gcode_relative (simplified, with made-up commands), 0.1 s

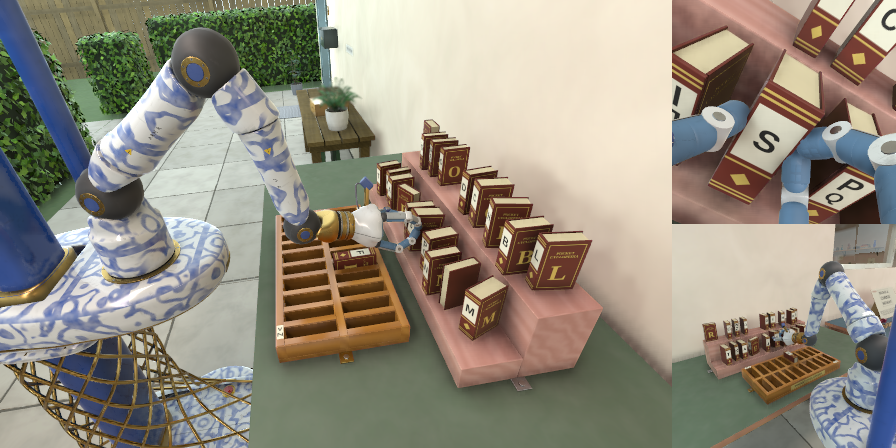R 663 -44 993, 97 11 -22, 10 -99 -3, 25, tips 0 -32 146, 7 13 141, -8 13 140. Base. Camera 430 -666 1430, 8 83 -55, 99 -14 -7

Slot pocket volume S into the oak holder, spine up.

G91 G1 X-14.7 Y-3.3 Z8.8 A0.5 B6.2 C-5.0 S10.7
M100 (index) 1.0 1.0 0.0
M100 (middle) -1.1 1.0 0.0
